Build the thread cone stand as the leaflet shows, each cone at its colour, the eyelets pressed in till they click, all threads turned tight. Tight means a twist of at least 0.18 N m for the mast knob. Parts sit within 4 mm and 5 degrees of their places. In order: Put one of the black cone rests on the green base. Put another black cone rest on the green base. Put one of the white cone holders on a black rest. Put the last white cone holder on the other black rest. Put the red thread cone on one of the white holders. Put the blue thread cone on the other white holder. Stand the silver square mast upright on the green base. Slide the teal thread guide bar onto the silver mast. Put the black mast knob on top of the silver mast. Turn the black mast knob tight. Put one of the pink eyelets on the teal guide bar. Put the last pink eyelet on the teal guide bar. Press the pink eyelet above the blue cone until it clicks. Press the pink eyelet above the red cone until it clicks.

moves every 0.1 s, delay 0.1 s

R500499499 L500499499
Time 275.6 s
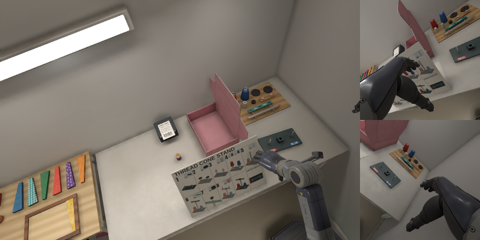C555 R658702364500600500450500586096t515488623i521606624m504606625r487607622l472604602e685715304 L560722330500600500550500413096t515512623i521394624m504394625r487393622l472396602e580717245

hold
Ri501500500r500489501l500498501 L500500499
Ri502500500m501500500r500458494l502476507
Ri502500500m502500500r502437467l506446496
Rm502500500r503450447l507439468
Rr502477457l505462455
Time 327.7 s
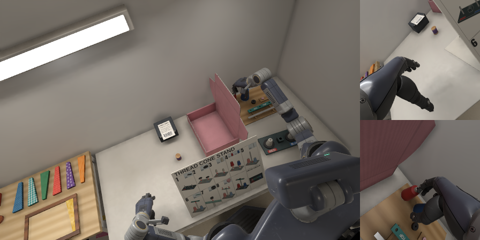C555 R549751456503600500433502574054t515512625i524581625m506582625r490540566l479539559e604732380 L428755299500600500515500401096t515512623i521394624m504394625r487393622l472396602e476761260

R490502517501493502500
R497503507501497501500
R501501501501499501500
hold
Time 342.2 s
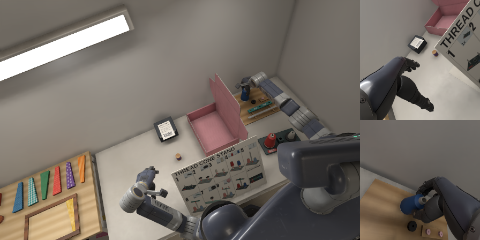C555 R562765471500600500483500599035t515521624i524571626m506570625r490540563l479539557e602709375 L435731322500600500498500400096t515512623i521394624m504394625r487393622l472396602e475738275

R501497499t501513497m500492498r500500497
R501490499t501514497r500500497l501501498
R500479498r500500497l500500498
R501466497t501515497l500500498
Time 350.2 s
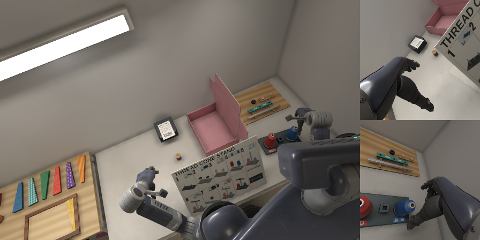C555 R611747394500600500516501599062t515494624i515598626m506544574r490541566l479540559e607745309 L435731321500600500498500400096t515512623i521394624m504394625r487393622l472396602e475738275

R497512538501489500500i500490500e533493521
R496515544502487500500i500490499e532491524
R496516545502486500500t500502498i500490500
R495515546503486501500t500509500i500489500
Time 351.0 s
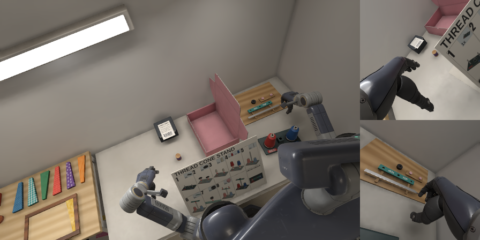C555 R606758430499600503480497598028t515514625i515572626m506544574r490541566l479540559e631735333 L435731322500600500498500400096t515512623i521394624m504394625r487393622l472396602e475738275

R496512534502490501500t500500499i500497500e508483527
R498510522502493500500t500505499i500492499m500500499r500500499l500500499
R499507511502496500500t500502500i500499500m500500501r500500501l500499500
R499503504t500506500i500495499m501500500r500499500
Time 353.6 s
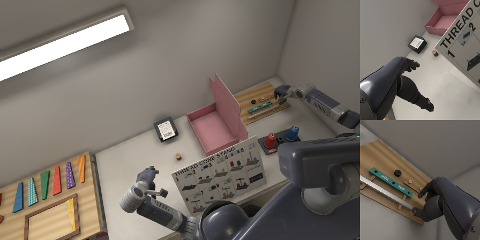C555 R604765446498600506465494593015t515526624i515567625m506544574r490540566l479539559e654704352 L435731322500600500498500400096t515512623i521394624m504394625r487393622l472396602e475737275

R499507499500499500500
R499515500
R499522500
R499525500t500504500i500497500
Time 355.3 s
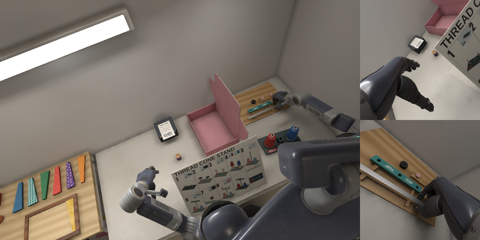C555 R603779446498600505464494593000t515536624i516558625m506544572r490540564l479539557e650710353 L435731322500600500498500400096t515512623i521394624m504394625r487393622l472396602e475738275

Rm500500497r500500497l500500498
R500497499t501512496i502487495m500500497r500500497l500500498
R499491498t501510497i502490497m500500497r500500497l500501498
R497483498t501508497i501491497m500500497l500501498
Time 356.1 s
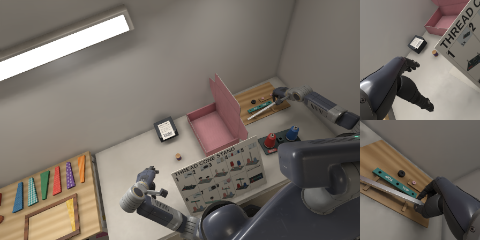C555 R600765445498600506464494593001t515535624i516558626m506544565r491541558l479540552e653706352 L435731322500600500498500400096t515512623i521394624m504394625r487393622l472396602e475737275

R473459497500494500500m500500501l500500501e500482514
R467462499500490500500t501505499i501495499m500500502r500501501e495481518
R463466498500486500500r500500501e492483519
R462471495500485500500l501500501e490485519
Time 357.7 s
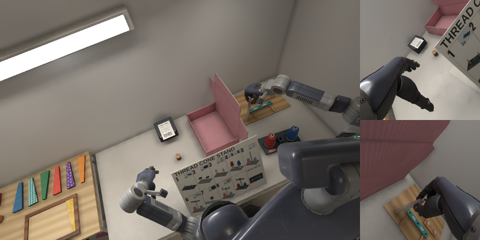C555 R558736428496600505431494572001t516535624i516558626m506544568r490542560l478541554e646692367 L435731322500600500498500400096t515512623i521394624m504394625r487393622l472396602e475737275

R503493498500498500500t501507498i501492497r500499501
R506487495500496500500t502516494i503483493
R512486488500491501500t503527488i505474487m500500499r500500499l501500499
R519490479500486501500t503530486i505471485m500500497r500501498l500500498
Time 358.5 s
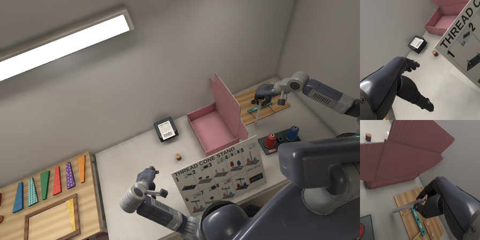C555 R570730416495600504412494547000t515536624i516557625m507544564r490542557l478541552e656691358 L435731321500600500498500400096t515512623i521394624m504394625r487393622l472396602e475737275

R523494473500481500500
R523493474500481500500
R524493473499481499500e510501484
R524494473499481499500e509498486
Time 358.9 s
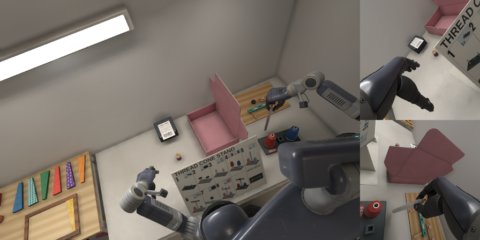C555 R580727405494600503402493521000t515536624i516557625m507545563r490543557l478542551e662694349 L435731322500600500498500400096t515512623i521394624m504394625r487393622l472396602e475737275

R524494474500481500500e508498486
R524494474500481500500
R522494475499482499500
R519495478499484499500
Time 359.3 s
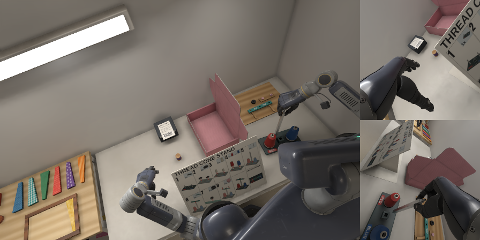C555 R591725394493600501400493493000t515536624i516557625m507545563r490543557l478542551e666693342 L435731322500600500498500400096t515512623i521394624m504394625r487393622l472396602e475737275

R514500485500489500500
R508505491500494500500
R503504495
hold
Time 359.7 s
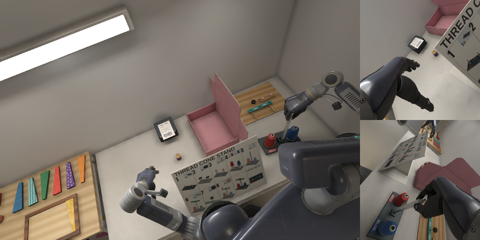C555 R596725388493600500403493478000t515536624i516557625m507545563r490543557l478542551e667695338 L435731322500600500498500400096t515512623i521394624m504394625r487393622l472396602e475737275

hold
R500500500
R500501500501500500500
R499501500502500501500
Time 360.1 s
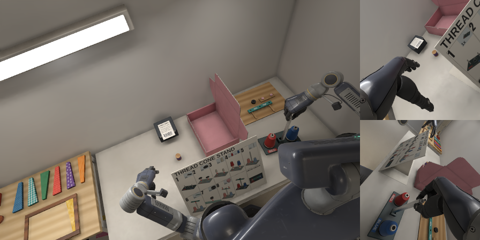C555 R596726389494600500403494478000t515536624i516557625m507545563r490543557l478542551e667695338 L435731322500600500498500400096t515512623i521394624m504394625r487393622l472396602e475737275

R499501499503500501500e501500497
R500501499503500501500
R500501499502500500500
R499500499501500500500t505529486r499501499
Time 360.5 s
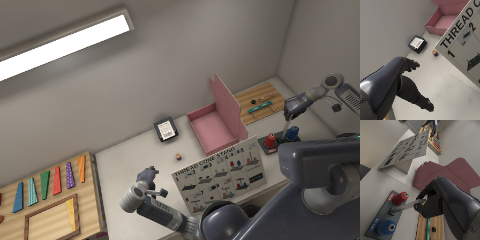C555 R596726389492600504403493478000t515536624i516557625m507545563r490543557l478542551e668695337 L435731322500600500498500400096t515512623i521394624m504394625r487393622l472396602e475737275

hold
R500499499
hold
hold
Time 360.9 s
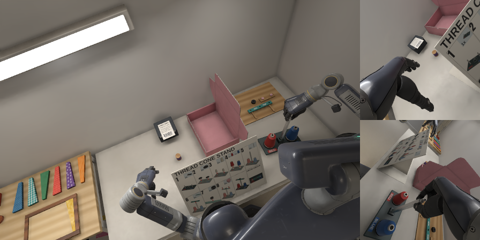C555 R595727389492600504403494478000t516537624i516557625m507545563r489543556l478542551e668695336 L435731322500600500498500400096t515512623i521394624m504394625r487393622l472396602e475737275

hold
R500500499
R499500500
R499500500
R499500500
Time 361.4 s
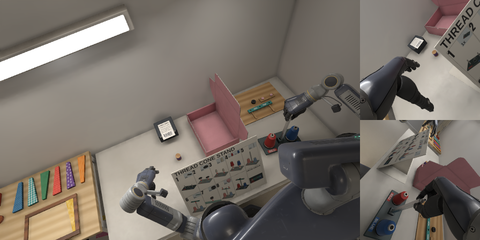C555 R595727389492600504403493478000t516537624i516557625m507545563r489543556l478542551e668696337 L435731322500600500498500400096t515512623i521394624m504394625r487393622l472396602e475737275

hold
R500501499
R500502499
R500503499
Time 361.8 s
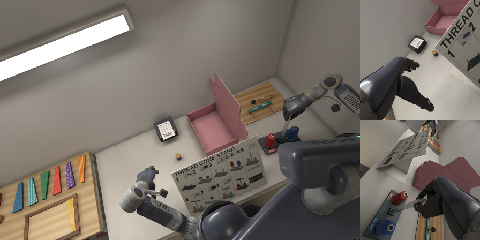C555 R595727390492600504403493478000t516537624i516557625m507545563r489543556l478542551e667696337 L435731322500600500498500400096t515512623i521394624m504394625r487393622l472396602e475737275

R500504499
R500504499
R500504498
R501504498
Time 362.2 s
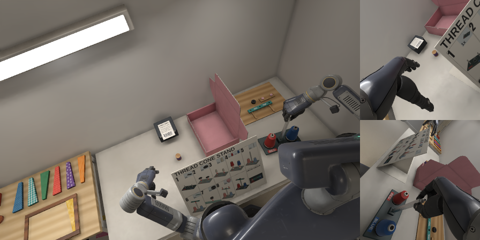C555 R595729390492600504403493478000t516537624i516557625m507545563r489543556l478542551e667697337 L435731322500600500498500400096t515512623i521394624m504394625r487393622l472396602e475737275

R501504498
R501505499
R500505499
R500504499
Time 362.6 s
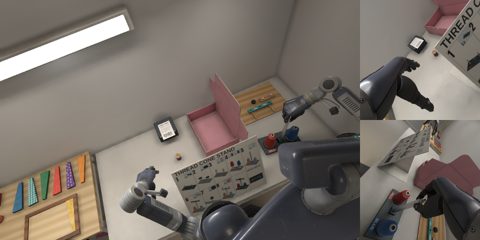C555 R595731389492600504403493478000t516537624i516557625m507545563r489543556l478542551e667698336 L435731322500600500498500400096t515512623i521394624m504394625r487393622l472396602e475737275

R501504498
R501505498
R500504498
R500502499
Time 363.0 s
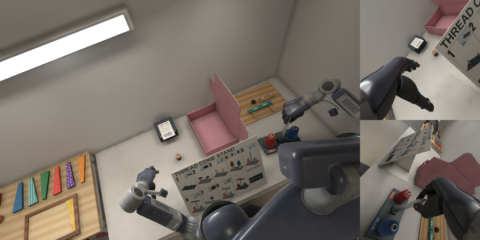C555 R595734389492600504403493478000t516537624i516557625m507545563r489543556l478542551e667700335 L435731322500600500498500400096t515512623i521394624m504394625r487393622l472396602e475737275

hold
hold
Rt502515495i502484494
Rt500501500i500499500
Rt500498500i500501500
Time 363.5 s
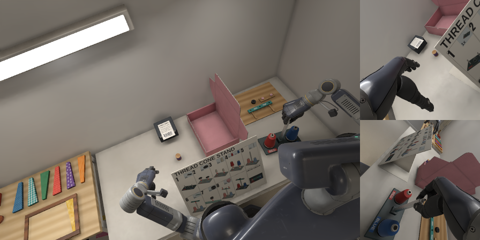C555 R595734389492600504403493478000t516536624i516557625m507545563r489543556l478542551e666700335 L435731322500600500498500400096t515512623i521394624m504394625r487393622l472396602e475737275

Rt500498500i500502500
Rt500497499i500503499
Rt500493500i500508500m500500502r500499502l500499502
Rt500493500i500508500m500498507r500498506l500500503
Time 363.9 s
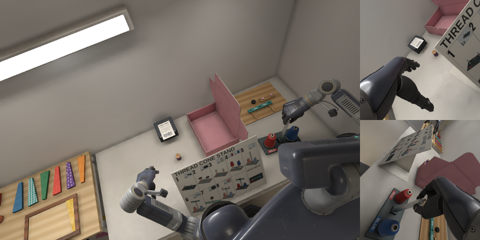C555 R595735389492600504403494478005t516533624i516560625m507545563r489543556l478542551e666700335 L435731322500600500498500400096t515512623i521394624m504394625r487393622l472396602e475737275

Ri499506500m500499504r500499504l500499504
Rt499498500i499502500m500499506r501497504
Rm500500505r500499504l501498504
Rm500500505r500499505
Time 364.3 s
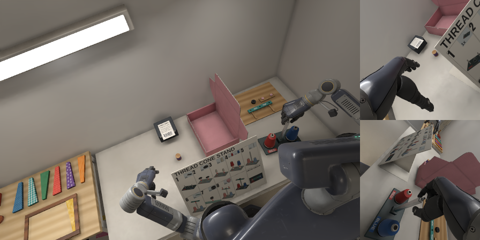C555 R595735389492600504403494478014t516527624i515568625m507544568r490541561l478541555e666700335 L435731322500600500498500400096t515512623i521394624m504394625r487393622l472396602e475737275

Rr500500502l501499503
Rm499500502r500500502
hold
Rm500500501l500500501
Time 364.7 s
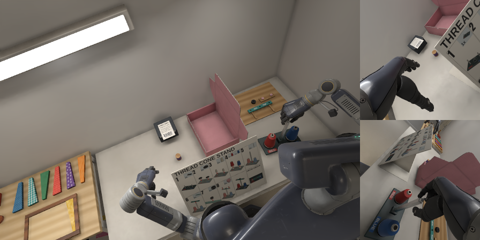C555 R595735389492600504403493478014t515526624i515568626m506544573r490540565l479539559e666700335 L435731322500600500498500400096t515512623i521394624m504394625r487393622l472396602e475737275

hold
hold
R500492499e502493503
R500483499
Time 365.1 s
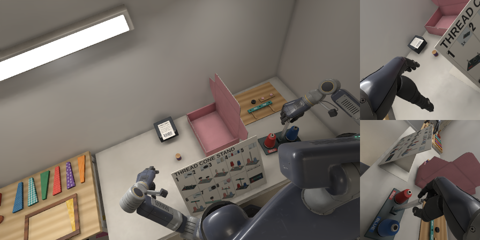C555 R595734389492600504403493478014t515526624i515568626m507544574r490540566l478539560e666700335 L435731322500600500498500400096t515512623i521394624m504394625r487393622l472396602e475737275

R500474498
R500470498
R500473498
R500480499e503488505
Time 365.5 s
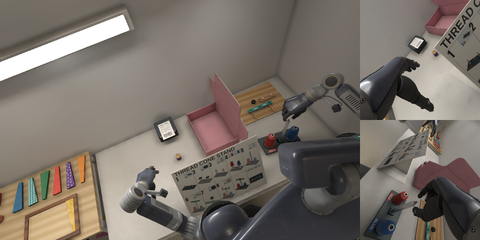C555 R595725389492600504403494478014t515526624i515568626m507544574r490540566l478539560e668695337 L435731322500600500498500400096t515512623i521394624m504394625r487393622l472396602e475737275

R500490499
hold
R500499499
hold
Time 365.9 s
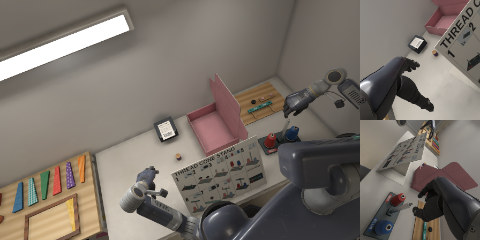C555 R595719389492600504403494478014t515526624i515568626m507544574r490540566l478539560e668692338 L435731322500600500498500400096t515512623i521394624m504394625r487393622l472396602e475738275

hold
hold
Rt500499501i500501500m500500501
Rt500491502i500511502m499501512
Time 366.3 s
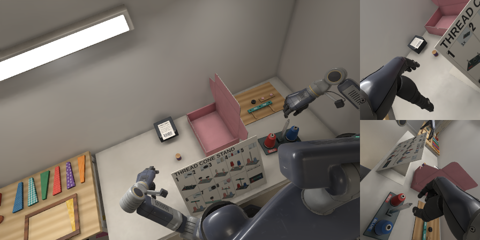C555 R595719389492600504403494478014t515526624i515568626m507544574r490540566l478539560e668692338 L435731322500600500498500400096t515512623i521394624m504394625r487393622l472396602e475738275

Rt500477502i501523502m498513534
Rt500468499i504530499m498541546
Rt500471497i508526497m499553537
Rm502547517
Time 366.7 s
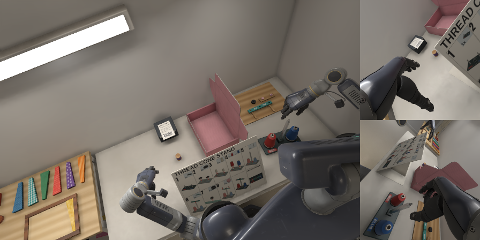C555 R595719389492600504403494478053t515506626i516590628m505557609r490540566l478539560e668692338 L435731322500600500498500400096t515512623i521394624m504394625r487393622l472396602e475738275

Rm502527502
hold
Ri501501500m500505499
Rm500502500
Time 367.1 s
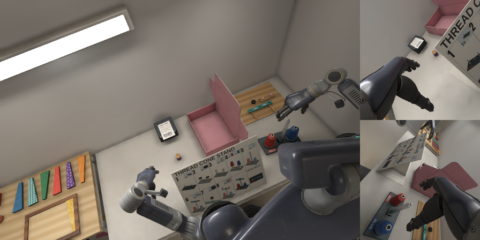C555 R595719389492600504403494478096t515488623i523605624m506605625r490540566l478539560e668692338 L435731322500600500498500400096t515512623i521394624m504394625r487393622l472396602e475738275

hold
hold
R500496501500502500500t500505501i500494501m500494500
R499494505500504500500t500511501i500488501m500488500
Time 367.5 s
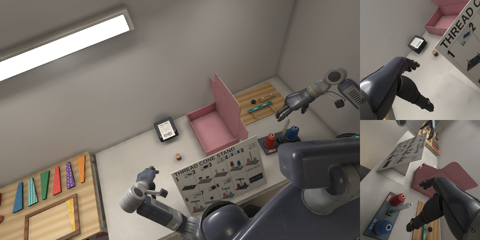C555 R595719389492600504403494478096t515488623i524606624m506606625r490540566l478539560e668692338 L435731322500600500498500400096t515512623i521394624m504394625r487393622l472396602e475738275

R497502512500509500500t500512501i500487501m500488500
R495512519500514500500t500513500i500488500m500488500
R494518523499517500500t500512500i500488500m500488500e496505504
R494520525499518500500t500513500i500489500m500488500e496504505
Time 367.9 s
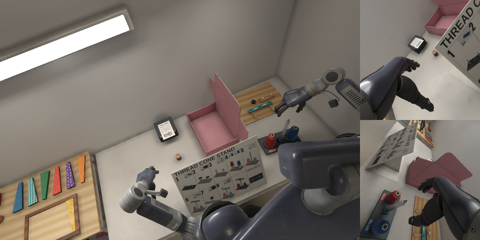C555 R593723397493600504400494498068t515505624i524587626m506589625r490540566l478539560e667693340 L435731322500600500498500400096t515512623i521394624m504394625r487393622l472396602e475737275

R494521526499518500500t500513500i500489500m500488500
R494521525499518500500t500511500i500488500m500488500
R494520525500518499500t500509500i500495500m500493500
R494520525500518499500t500502500i500495500m500495500
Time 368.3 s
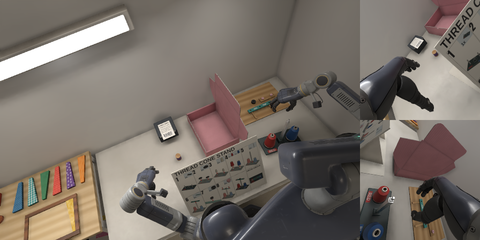C555 R591731407495600504403494521042t515518624i524574626m506576625r490540566l478539560e665695342 L435731322500600500498500400096t515512623i521394624m504394625r487393622l472396602e475737275

R494520525500518500500t500502500m500497500e493504510
R494520525500518500500t501502499i500496499r500500499e493503511
R494520525499518499500t501513497i499492498m500493498r500500497l501500498e491503513
R494520526499519500500t500503500i500498500m500498500r500500499l501500500e490504514
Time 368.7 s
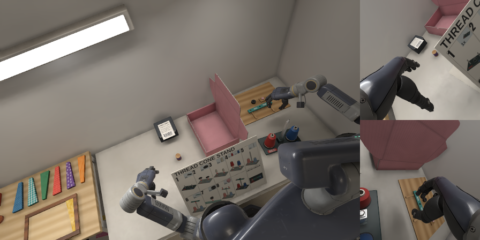C555 R588740419497600503412496547034t515522624i524570625m506572625r490540566l478539560e662697346 L435731322500600500498500400096t515512623i521394624m504394625r487393622l472396602e475738275

R494520526500519500500t500498501i500502501m500501500r500500501
R494520525500518499500l500500501
R493520525500518499500
R494520525500518500500i500501500
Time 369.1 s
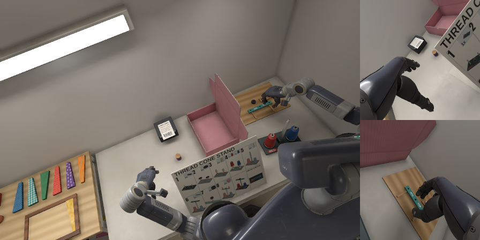C555 R585750431499600502428497570033t515523624i524571626m506571625r490540566l479539560e657699353 L435731322500600500498500400096t515512623i521394624m504394625r487393622l472396602e475738275

R494520525500518500500
R494520525499518500500
R494519524499518500500e479503519
R495517522500516499500
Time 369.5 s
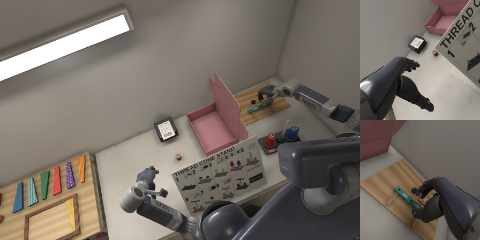C555 R582759442499600501450499586034t515522624i524571626m506571625r490540566l479539560e649702360 L435731322500600500498500400096t515512623i521394624m504394625r487393622l472396602e475738275

R496514516500512499500
R498511509500507500500
R500506504500503500500
R500501501501501500500
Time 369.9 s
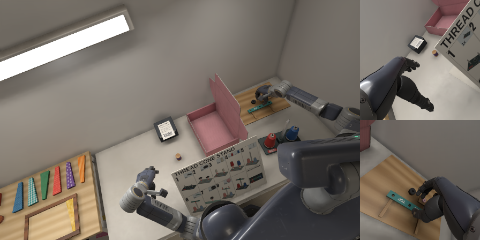C555 R580765448500600500464500593034t515522624i524571626m506571625r490540566l479539560e642704365 L435731322500600500498500400096t515512623i521394624m504394625r487393622l472396602e475738275

R500499499
hold
R500501499
R500507499
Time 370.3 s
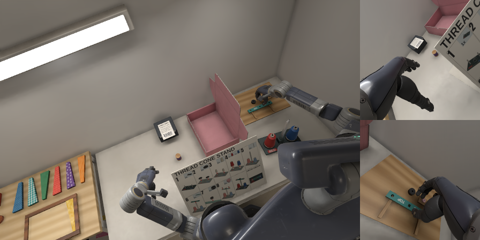C555 R580765449500600501464499593034t515522624i524571626m506571625r490540566l479539560e641704365 L435731322500600500498500400096t515512623i521394624m504394625r487393622l472396602e475738275

R501514498499500500500
R501521498
R501525499t500505500i500495500m500497500
R501523499m500496500
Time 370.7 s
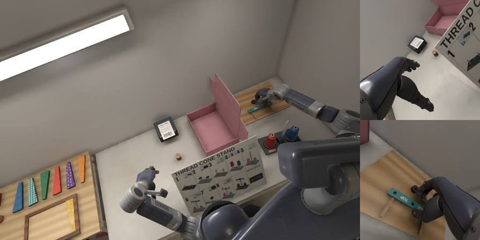C555 R580772448500600500464500593034t515522624i524571626m506571625r490540566l479539560e640706364 L435731322500600500498500400096t515512623i521394624m504394625r487393622l472396602e475738275

R501517499t500505500i500494500m500496500e494504501
R500509499t500504500i500494500m500496500
R500502499t500504500i500494500m500496500
Rt500504500i500494500m500496500
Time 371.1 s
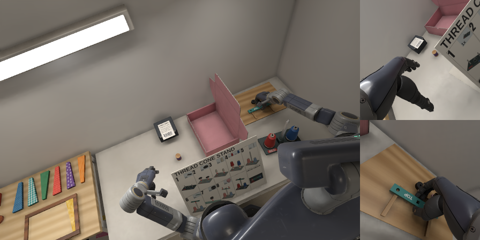C555 R581779448500600500464500593022t515528624i524564626m506566625r490540566l479539560e638709364 L435731322500600500498500400096t515512623i521394624m504394625r487393622l472396602e475737275

Rt500499500i500499500m500496501
Ri500500499m500496500
Rt500504499i500496499m501500500
Rt501511498i499493499m500499499r500500499l500500499
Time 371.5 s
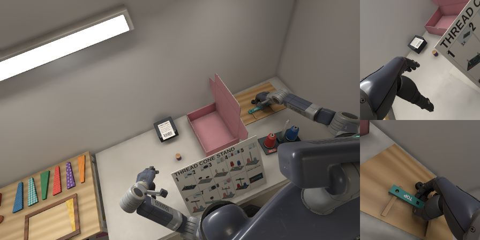C555 R581779448500600500464500593020t515527625i524562626m506562626r490540566l479539560e638709364 L435731322500600500498500400096t515512623i521394624m504394625r487393622l472396602e475738275

Rt501516496i499492498m500497498r500500497l501500497
Rt501517495i498491497m499494497
Rr500500497l501501497
R500498499t502516496i498490497m500493498r500500497l501500497
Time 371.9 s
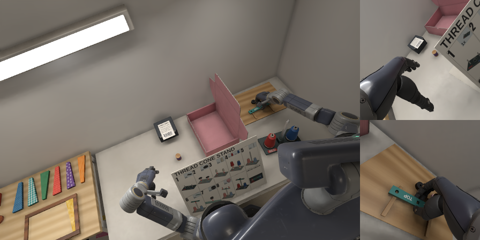C555 R581779448500600500464500593017t514530624i524561626m506563625r490540563l479539557e638709364 L435731322500600500498500400096t515512623i521394624m504394625r487393622l472396602e475738275

R500490499
R500480499r500500497l500500498
R501468499
R500458499t503516495m499494497r500501497l500500498e510482505
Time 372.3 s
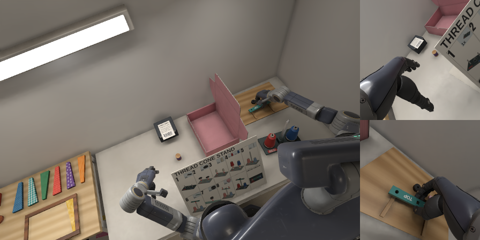C555 R580773448500600500464500593017t514530625i524561626m507563626r490540560l479539554e639708364 L435731322500600500498500400096t515512623i521394624m504394625r487393622l472396602e475737275

R500450499e510477507
R500448498r500501498l500501498e509477507
R500447497e508477506
R501448494e508477505
